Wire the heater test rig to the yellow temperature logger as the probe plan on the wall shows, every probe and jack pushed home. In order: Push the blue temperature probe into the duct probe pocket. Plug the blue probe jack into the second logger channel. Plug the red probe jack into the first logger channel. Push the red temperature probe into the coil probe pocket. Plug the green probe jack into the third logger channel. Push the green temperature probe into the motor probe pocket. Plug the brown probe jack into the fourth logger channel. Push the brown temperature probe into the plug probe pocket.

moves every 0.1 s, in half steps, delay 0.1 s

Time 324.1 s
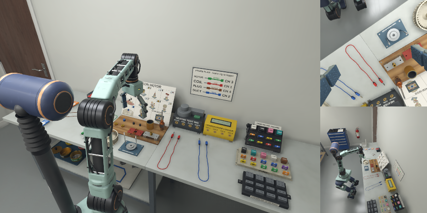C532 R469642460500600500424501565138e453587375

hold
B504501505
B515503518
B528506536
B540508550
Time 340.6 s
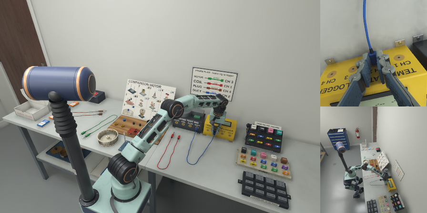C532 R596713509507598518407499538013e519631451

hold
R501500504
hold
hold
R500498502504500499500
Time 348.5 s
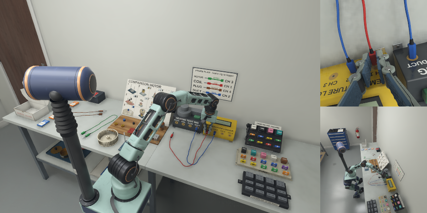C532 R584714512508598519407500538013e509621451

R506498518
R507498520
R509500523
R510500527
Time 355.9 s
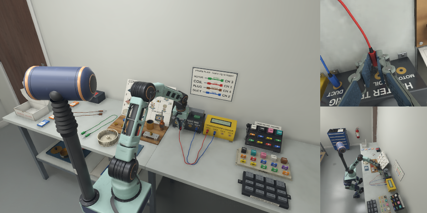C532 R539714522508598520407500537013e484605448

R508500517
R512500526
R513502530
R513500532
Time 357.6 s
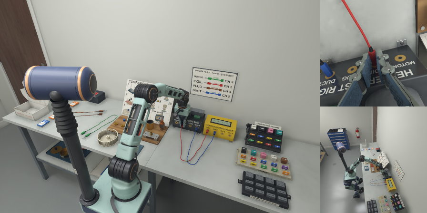C532 R543714530508598520407500537012e486611454

hold
hold
R498502501500500500500
R498496500
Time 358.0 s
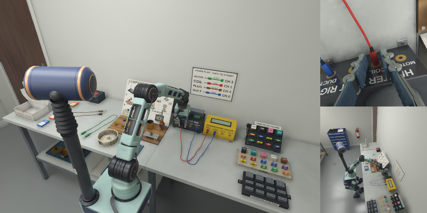C532 R543714530509597521407500537029e486610454

R495470495
R486442488500496500500
R469424484500486500500
R451420481500476500500
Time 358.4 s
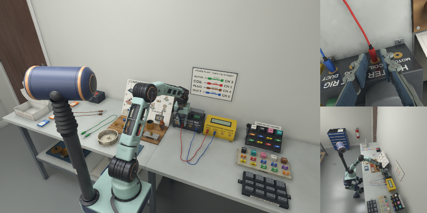C532 R541707529508597521407500536029e484607451

R426436481500470500500
R407462485500468500500
R398484487500464500500
R394496486500460502500
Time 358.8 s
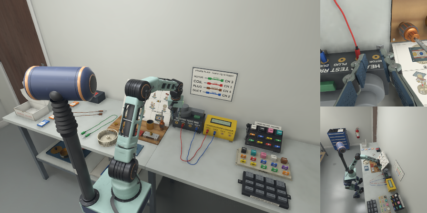C532 R526694525504597523401501516029e478598439

R394500486500458502500
R393500490500456500500
R394500494498452500500
R395502500498450501500
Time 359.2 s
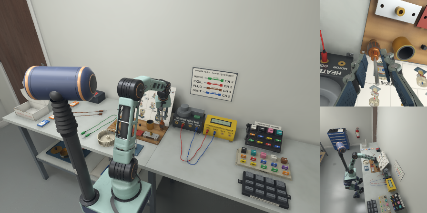C532 R503693522497597523401501484029e472593431

R391502506500448502500
R392500510500446502500
R394500511500444502500
R394502511500444502500
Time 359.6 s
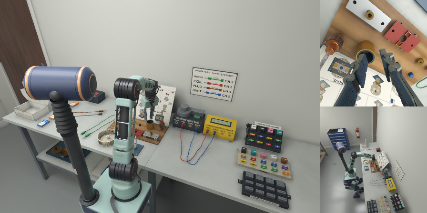C532 R479693523489597520416501446029e469593429

R393500508500442502500
R393500508500442502500
R393502508500442502500e481510528
R393500506501442502500
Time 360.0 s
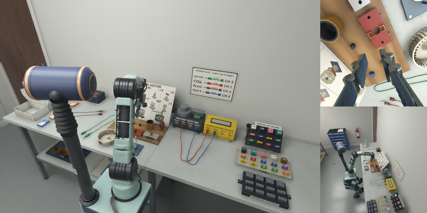C532 R455693524481597512447500415029e467594434

R390500503501442502500
R394502502500444502500
R392502502500446502500
R392502502500446502500
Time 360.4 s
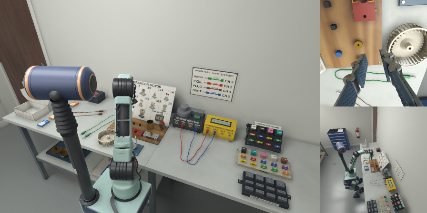C532 R432693525477597503489500401029e462598441

R390500501500446502500
R392500502500450502500
R393500500501452502500
R391502499501452502500
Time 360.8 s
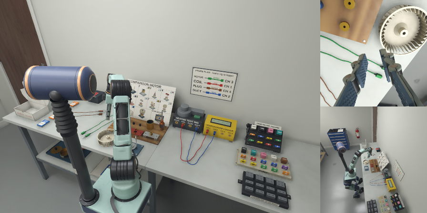C532 R408693526477597492529499404029e455605452

R391504499500456502500
R391510499500458502500
R399528499500460500500
R409548500500464500500
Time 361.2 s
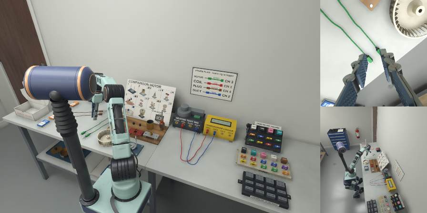C532 R384694525480597484560499420029e444616462

R426566500501470502500
R447570499501474502500
R465564499501480502500
R477552500500488500500
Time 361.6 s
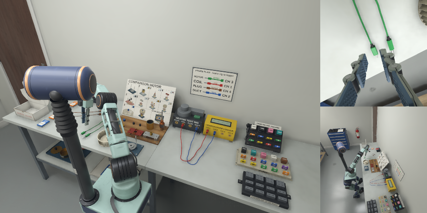C532 R367707525485597480578499437029e431632469

R489528501500494500500
hold
hold
hold
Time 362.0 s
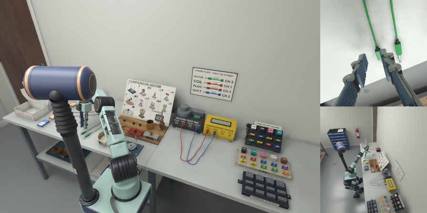C532 R364714525486597479582499442029e428637471

hold
hold
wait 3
R500510484500498502500
R498522468
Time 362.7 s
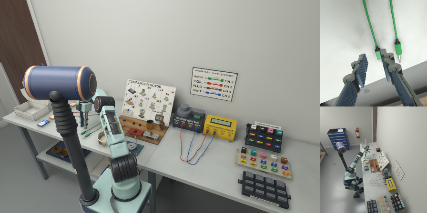C532 R364714525486597479581499442029e428637471

R499530473
R498534485502500500500
R499530496
R500520500
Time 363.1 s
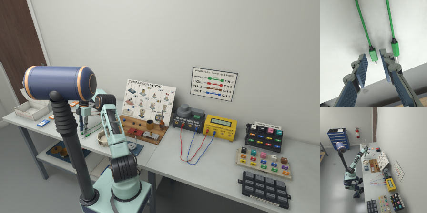C532 R364721520485597479582500443029e430633470

R500512502
hold
R500506500
hold
R500506500500498500471
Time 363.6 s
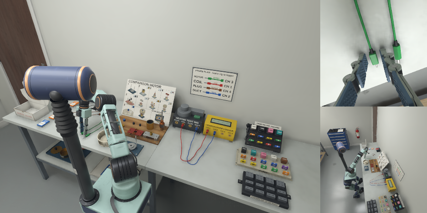C532 R364723520485597479582500443029e430634470

hold
hold
hold
hold
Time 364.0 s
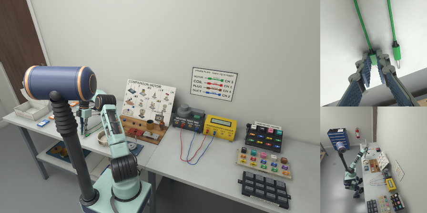C532 R364723520486597479582500443013e430634470

hold
R500498502
R500476502
R500446500500502502500
